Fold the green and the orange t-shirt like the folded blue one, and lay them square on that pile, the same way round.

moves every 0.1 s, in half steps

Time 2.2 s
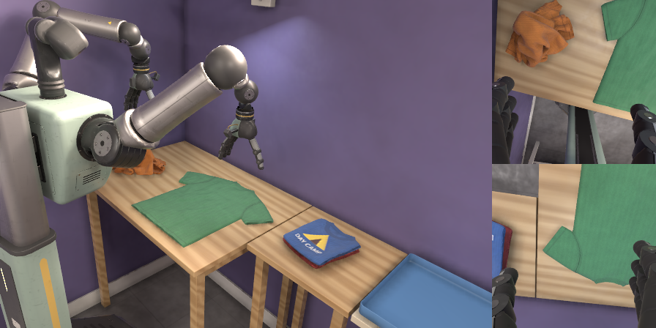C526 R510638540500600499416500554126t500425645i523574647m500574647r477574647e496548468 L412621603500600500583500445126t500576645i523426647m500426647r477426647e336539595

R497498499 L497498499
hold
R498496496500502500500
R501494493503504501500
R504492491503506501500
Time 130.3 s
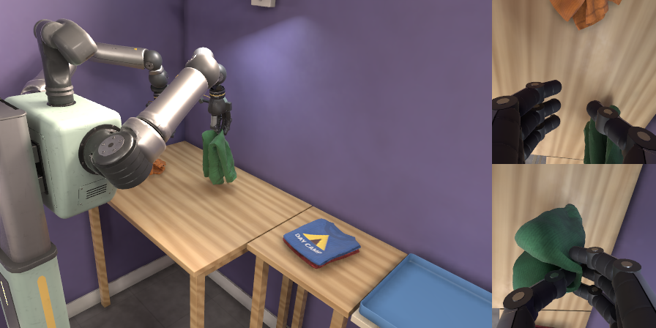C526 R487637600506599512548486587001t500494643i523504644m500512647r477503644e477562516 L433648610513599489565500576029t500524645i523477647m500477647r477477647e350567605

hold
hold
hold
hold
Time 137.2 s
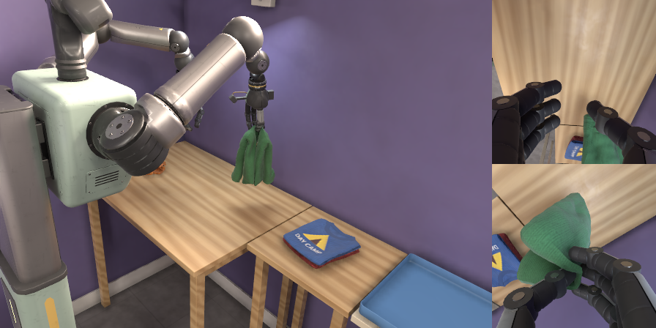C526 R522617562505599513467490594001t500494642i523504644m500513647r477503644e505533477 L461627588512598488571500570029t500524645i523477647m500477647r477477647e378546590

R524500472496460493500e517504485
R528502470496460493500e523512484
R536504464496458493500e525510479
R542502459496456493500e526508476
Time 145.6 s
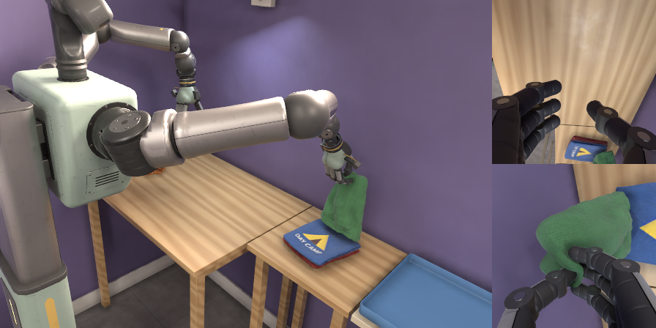C526 R594638518545583533432556452001t500494643i523503644m500513648r477502644e537560426 L461627588512599488571500570029t500524645i523477647m500477647r477477647e379546590

hold
hold
hold
hold
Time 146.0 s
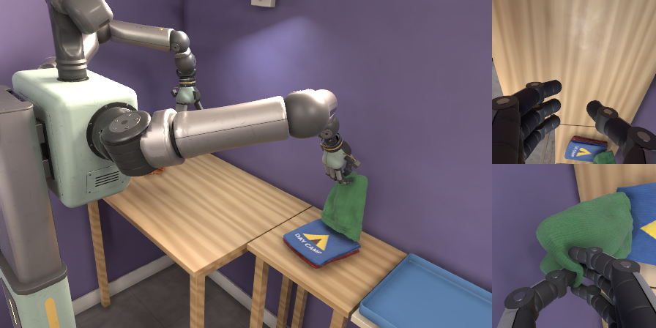C526 R594638518546583532432556452001t500494643i523503644m500513648r477502644e537560427 L461627588512599488571500570029t500524645i523477647m500477647r477477647e379546590

hold
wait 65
R500500500
R504502503
R506504504
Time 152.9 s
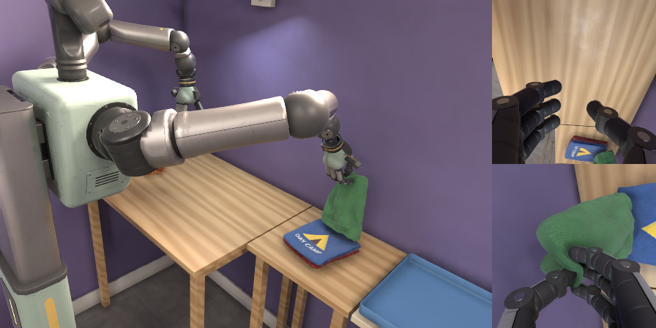C526 R595639519546583532432556452001t500494643i523503644m500513648r477502644e537561428 L461627588512599488571500570029t500524645i523477647m500477647r477477647e379546590

R507506505
R508508507
R510508506
R507508505
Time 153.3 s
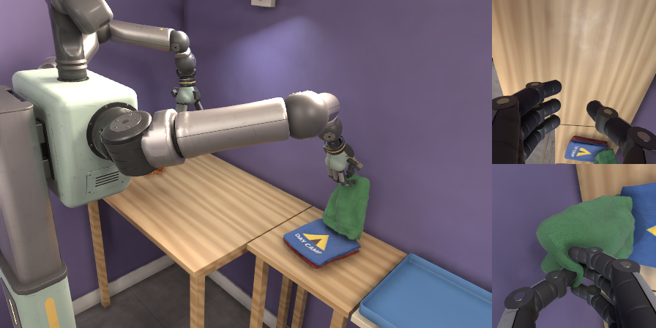C526 R598641520546583532432556452001t500494643i523503644m500513648r477502644e538562430 L461627588512599488571500570029t500524645i523477647m500477647r477477647e379546590

R504508503
R497506499502500499500
R490506494
R483506488503500496500
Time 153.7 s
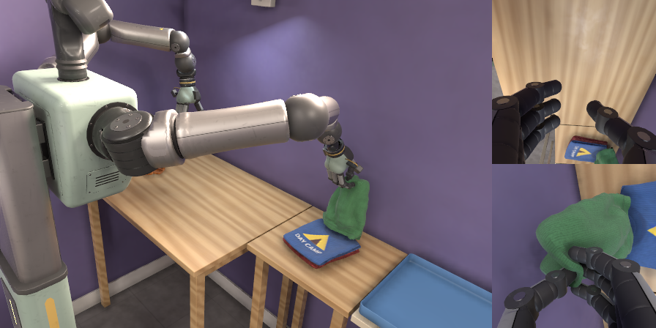C526 R597643520546582533433557453001t500494643i523503644m500513648r477502644e538563430 L461627588512599488571500570029t500524645i523477647m500477647r477477647e378546590

R479506486
R474506484504500496500
R470506481504500494500
R470506479504500494500
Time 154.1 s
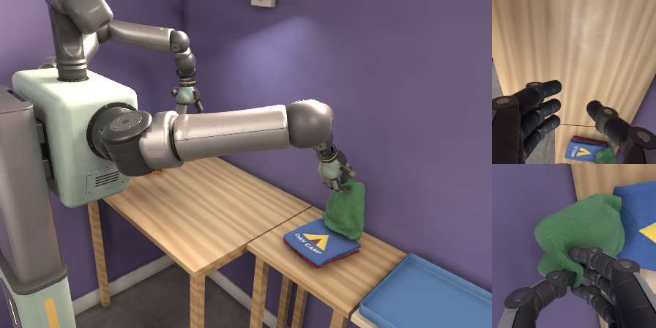C526 R592645517549580535435560454001t500494643i523503644m500513648r477502644e538564423 L461627588512599488571500570029t500524645i523477647m500477647r477477647e378546590

R469508478504500494500
R469510478504500496500
R470510481504500496500
R470512481504500496500
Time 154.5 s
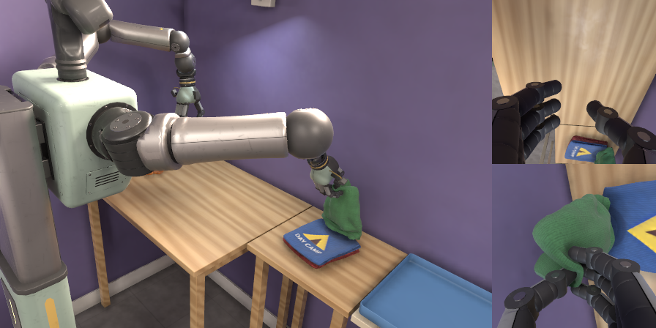C526 R586647512552577537437564456001t500495643i523503644m500513648r477502644e538566416 L461627587512599488571500570029t500524645i523477647m500477647r477477647e379546590

R468516480504500494500
R466522477504500494500
R463526476504500496500
R463528476504500496500e496528470
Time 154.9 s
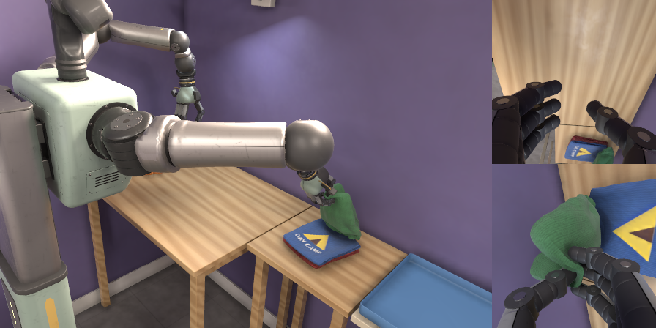C526 R579653508555573540440568458001t500495643i523503644m500513648r477502644e537570410 L461627588512599488571500570029t500524645i523477647m500477647r477477647e379546590

R466524477504500494500e499532476
R469524478504500494500e496520478
R473520482e496514484
R480514487503500496500
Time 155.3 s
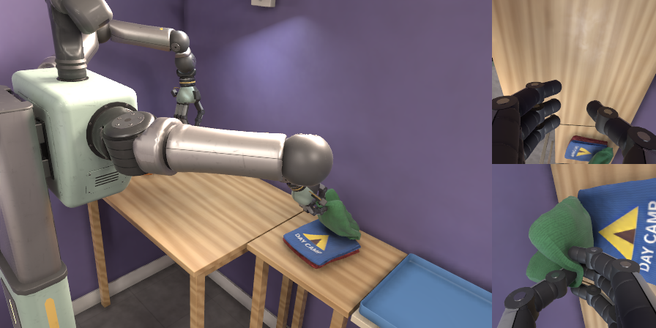C526 R574658503558570541443571460001t500495643i523503644m500513648r477502644e537575404 L461627587512599488571500570029t500524645i523477647m500477647r477477647e379546590

R487510491
R491504496
hold
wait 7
R494502496
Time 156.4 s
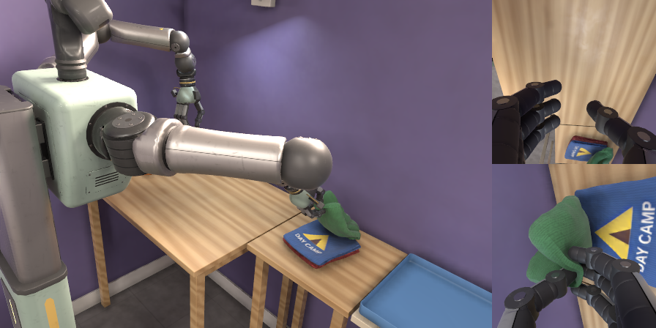C526 R573659503559570542443572460001t500495643i523503644m500513648r477502644e536576403 L461627587512599488571500570029t500524645i523477647m500477647r477477647e379546590

R490506494501500497500
R484512490
R478520487502500499500
R474526484504500498500e496528482
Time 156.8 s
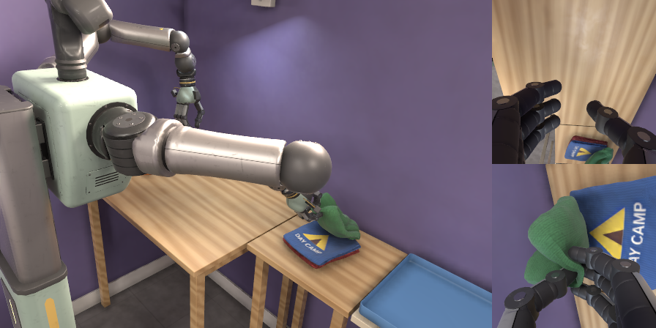C526 R570662501559569542444573461001t500495643i523503644m500513648r477502644e536578401 L461627588512599488571500570029t500524645i523477647m500477647r477477647e379546590

R473526482503500496500
R472528480503500496500
R473530482
R476530483501500497500e495524489
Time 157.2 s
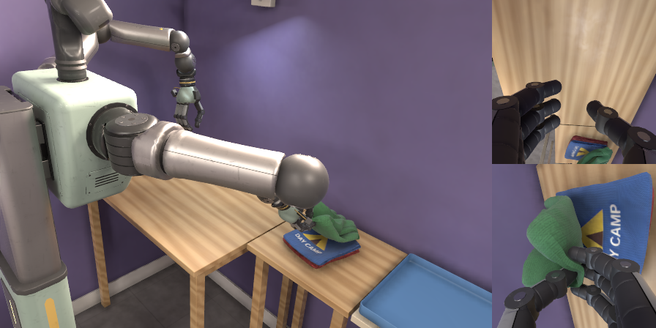C526 R565669497561567543445574462000t500495643i523503644m500513648r477502644e535583397 L461627587512599488571500570029t500524645i523477647m500477647r477477647e379546590

R479526486e495526489
R484524490501500497500
R487524491
R487526491502500499500
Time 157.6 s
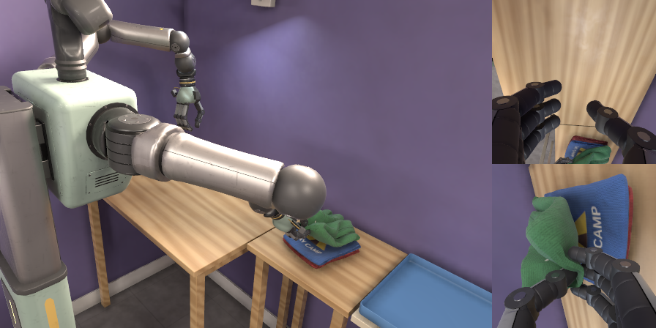C526 R561675495562566543446576462000t500495643i523503644m500513648r477502644e534587395 L461627587512599488571500570029t500524645i523477647m500477647r477477647e379546590

R487526491
R487526493502498499500e496522502
R488524495e496524502
R490522494501500497500
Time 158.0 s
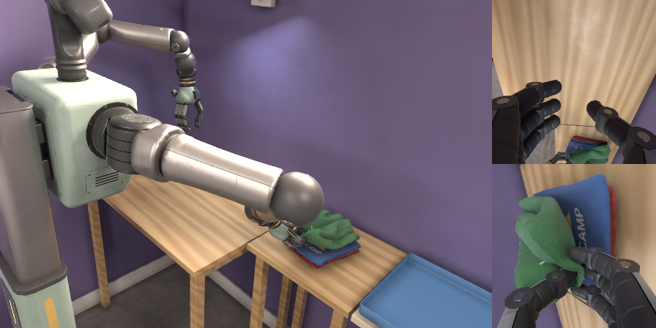C526 R559680493562565544447576462000t500495643i523503644m500513648r477502644e533591395 L461627587512599488571500570029t500524645i523477647m500477647r477477647e379546590

R490518494
R493512495
R495506498
hold
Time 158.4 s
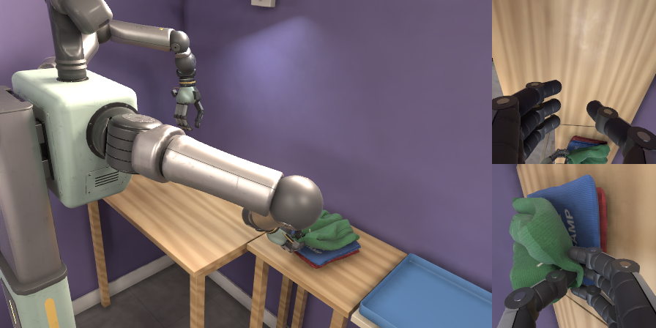C526 R558684493563564544448577463000t500495643i523503644m500513648r477502644e533593395 L461627588512599488571500570029t500524645i523477647m500477647r477477647e379546590

hold
hold
hold
hold
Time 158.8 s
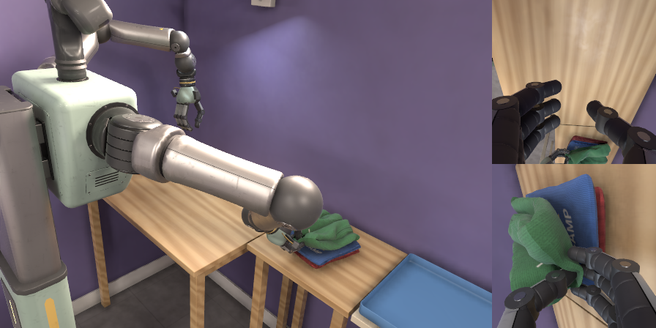C526 R558684493563564544448577463000t500495643i523503644m500513648r477502644e533593396 L461627587512599488571500570029t500524645i523477647m500477647r477477647e379546590

hold
hold
hold
hold
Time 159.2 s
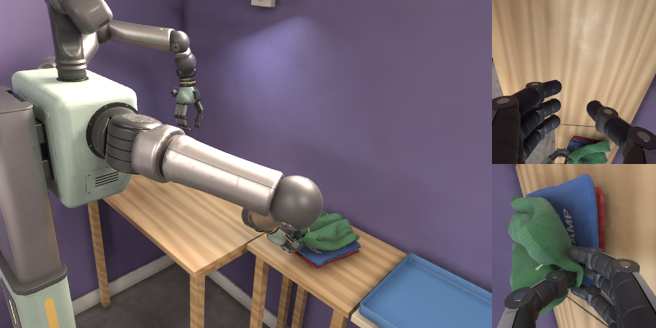C526 R558684493563564544448577463000t500495643i523503644m500513648r477502644e533593396 L461627588512599488571500570029t500524645i523477647m500477647r477477647e379546590

hold
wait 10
Rt500509496m500488496
Rt500504499i500501501m500491497r500502501
Rt500496501i500506502m500496498r500507502
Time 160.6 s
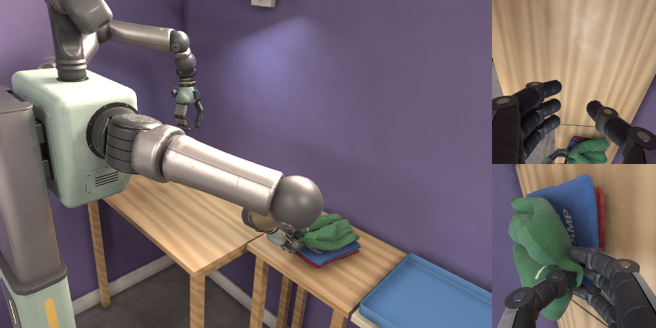C526 R558684493563564544448577463001t500495643i523503644m500513648r477502644e533593396 L461627587512599488571500570029t500524645i523477647m500477647r477477647e379546590

R497496499t500491502i500510503m500499499r500511503
R497494499t500493502i500507502m500497499r500507502
R499492498t500490502i500507501m500502499r500507501
Rt500496501i500503500m500501499r500503500
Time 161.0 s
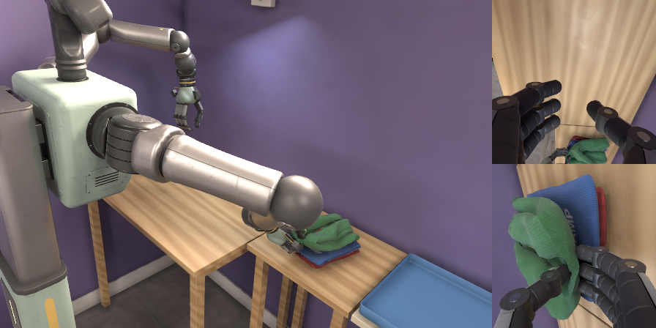C526 R558683493563564544448577463007t500487645i523511647m500512647r477511647e533592395 L461627588512599488571500570029t500524645i523477647m500477647r477477647e379546590

R497494499t500495500i500505500m500505500r500505500
R495494498t500499500i500502500m500502500r500502500
R491496496t500496500i500504500m500504500r500505500
R487496493t500498500i500502500m500502500r500502500
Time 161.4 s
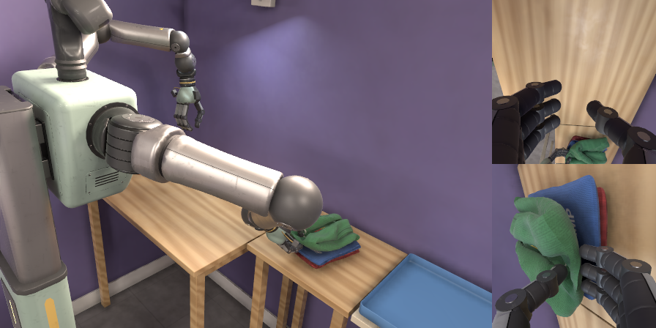C526 R558682492563564545448577463014t500483645i523515647m500515647r477515647e533592394 L461627588512599488571500570029t500524645i523477647m500477647r477477647e379546590

R482496487t500497500i500503500m500503500r500504500
R476498483r500502500
R473498482t500497500i500503500m500503500r500503500
R477496485i500502500m500502500
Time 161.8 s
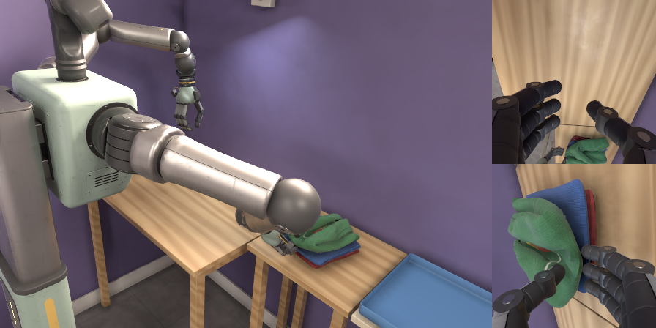C526 R553682489563564545448577463020t500481645i523518647m500518647r477518647e532592392 L461627587512599488571500570029t500524645i523477647m500477647r477477647e379546590

R483496488i500502500m500502500r500502500e493506486
R487496491501502502500i500501500r500501500e493504486
R491490496500502504500e496498491
R496480500500502509500t500501500i500499500m500499500r500499500
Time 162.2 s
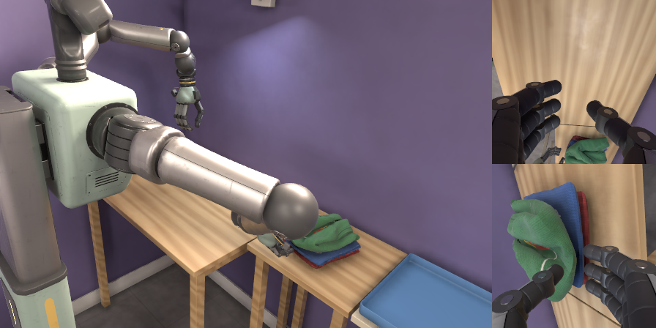C526 R551681487562565544446576463023t500479645i523520647m500520647r477520647e530593389 L462627587512599488571500570029t500524645i523477647m500477647r477477647e379546590

R496472502500504513500
R497462504500506518500m500499500r500499500
R498456501500508522500t500505498i500498499m500498499r500498499
R502456499499512525500t500502500i500499500m500499500r500499500
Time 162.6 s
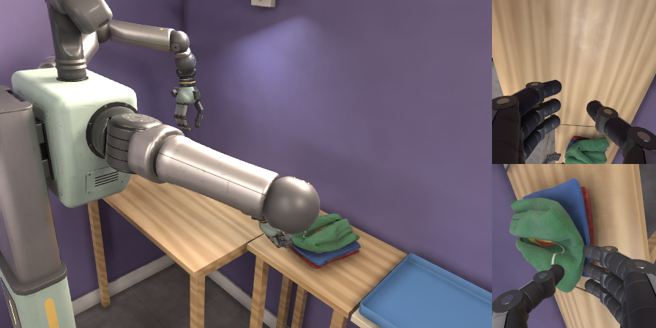C526 R550674488555573542435568466021t500480645i523519647m500519646r477519646e530588387 L461627588512599488571500570029t500524645i523477647m500477647r477477647e379546590

R502456499498514528500t500502500i500499500
R502456499498514528500t500505498i500497499m500498499r500498499
R500460500499514525500t500501500i500498500m500498500r500498500
R501466502498516523500t500503499
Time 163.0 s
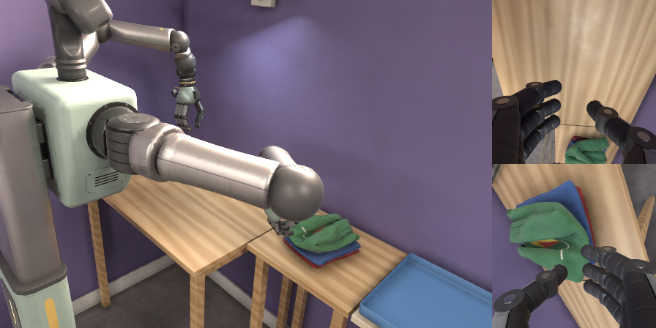C526 R551665487543583536420554473015t500484644i523516646m500517646r477517646e532584390 L462627588512599488571500570029t500524645i523477647m500477647r477477647e379546590

R504472504497518521500t500498501i500501501m500501501r500501501
R511474508497524521500i500500501m500500501r500499500
R518476513498532523500i500499500m500499500r500499500
R523474520501536524500
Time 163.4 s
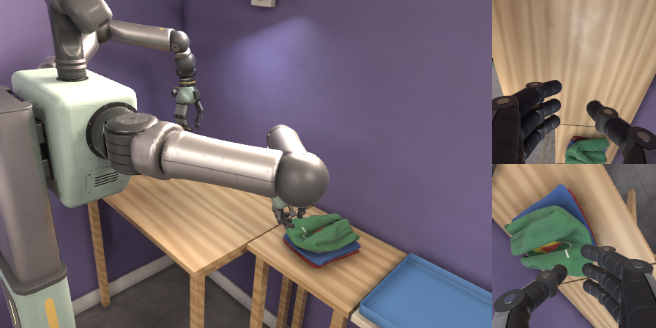C526 R553660489534590528408538489016t500483645i523517647m500517647r477517646e535580398 L461627587512599488571500570029t500524645i523477647m500477647r477477647e379546590

R529476521501542524500e518476558
R532476524499546525500
R535478525499546525500e515476566
R535480525499546525500t500501500e511466562
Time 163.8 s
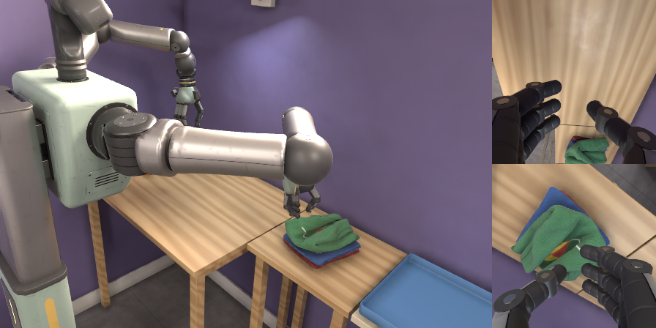C526 R560655494524595518404520521016t500482645i523516647m500516647r477516646e538575410 L462627588512599488571500570029t500524645i523477647m500477647r477477647e379546590

R534480523499544521500m500499500r500499500e507462563
R533482521500540518500e504464561
R529486517499536516500e501466555
R522488513499528512500e499474547
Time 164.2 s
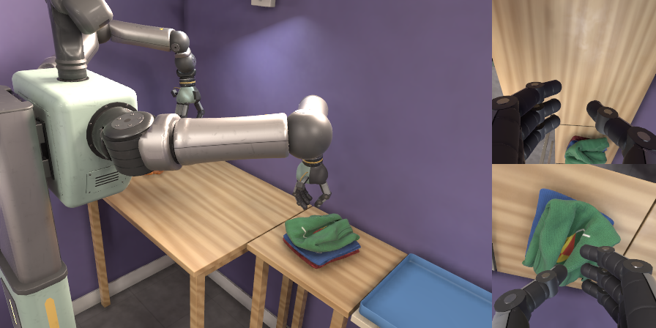C526 R567652499513598511413506549014t500483645i523516647m500515646r477515646e539567422 L461627588512599488571500570029t500524645i523477647m500477647r477477647e379546590

R514490511500520509500e499484534
R509494504500512504500e499490525
hold
hold
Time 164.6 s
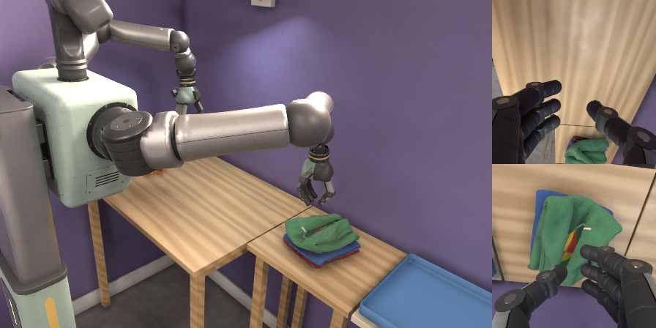C526 R569651500510599510418503558014t500483645i523516647m500515646r477515646e538564426 L461627588512599488571500570029t500524645i523477647m500477647r477477647e379546590

hold
R501500502500502500500i500499500
R504506504499508503500t500504499i500497500m500498500r500498500
R508512507497514504500t500501500i500498500m500499500r500499500
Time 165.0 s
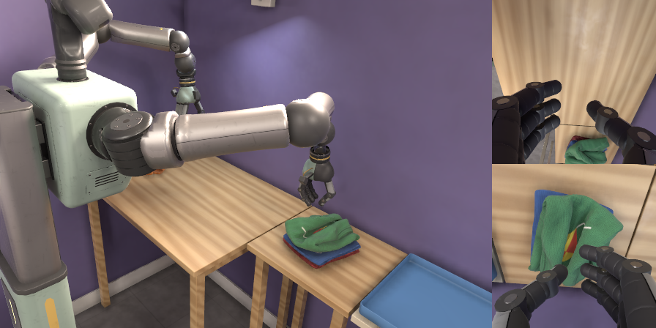C526 R570652501509599509421502561012t500485645i523514647m500514646r477514646e538565427 L461627587512599488571500570029t500524645i523477647m500477647r477477647e379546590

R513518512497518504500t500502500e500502540
R515524513496520506500t500506498i500497499m500497499r500497499e499504552
R519526515496524506500t500501500i500498500m500498500r500498500
R521530514496526506500t500502499i500498499
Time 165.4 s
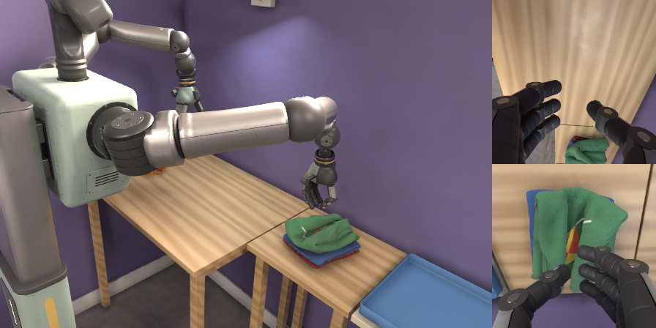C526 R574657504505600505432500573007t500487644i523512646m500512646r477512646e538566436 L461627588512599488571500570029t500524645i523477647m500477647r477477647e379546590

R520534513495526507500t500499501i500499500r500500501
R517534512495522507500
R515532513496518504500t500504499i500498499m500498499r500498499
R511528508499514503500t500501501i500499500m500498500r500498500
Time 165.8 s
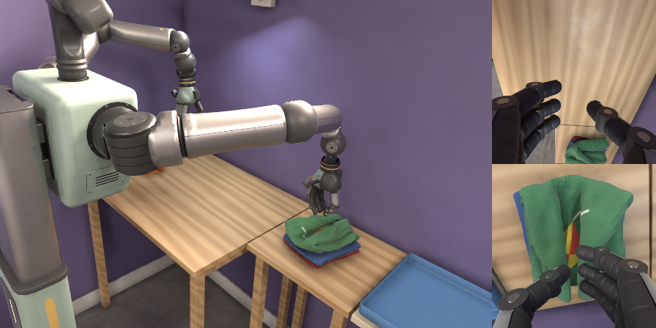C526 R578665507501600500444500583006t500488644i523511646m500512646r477512646e537572448 L461627588512599488571500570029t500524645i523477647m500477647r477477647e379546590

R504528504499510503500t500504499i500498500r500497499
R502526499t500499501i500501501m500500501r500500501
R497526499i500500501r500499500
R497528499
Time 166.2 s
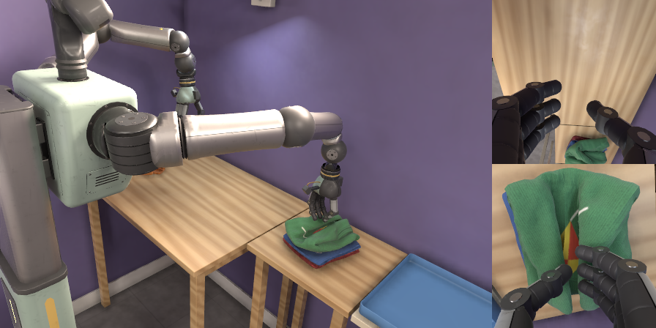C526 R579672508499600500447500585005t500489645i523511647m500511647r477511647e536576451 L461627588512599488571500570029t500524645i523477647m500477647r477477647e378546590

R497528499m500499500
R499528498
R496528497
R496522497
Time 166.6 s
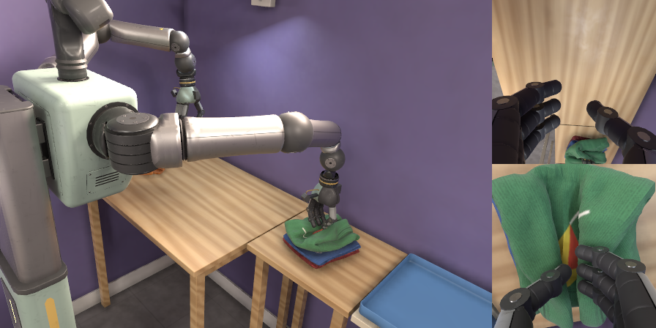C526 R579678508500600500447500585005t500488645i523511647m500510647r477510646e536580453 L461627588512599488571500570029t500524645i523477647m500477647r477477647e378546590

R497518499
R497514499
R497510499t500498500i500501500m500502500r500502500
Rt500497500i500503500m500503500r500504500
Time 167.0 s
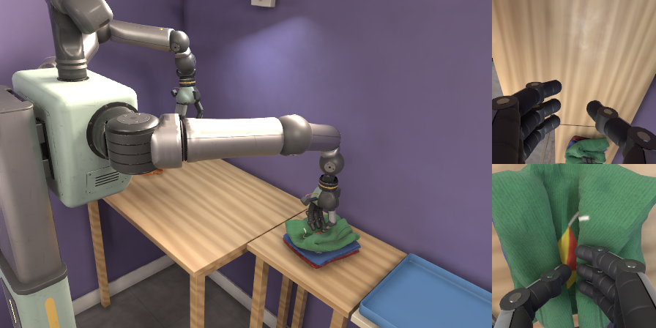C526 R579681508500600500447500585006t500488645i523511647m500511647r477511646e536582453 L461627588512599488571500570029t500524645i523477647m500477647r477477647e378546590

R496500497
Rr500504501
Rt500498500m500502500
Rt500497500i500503500m500503500r500505501
Rt500497500m500503500
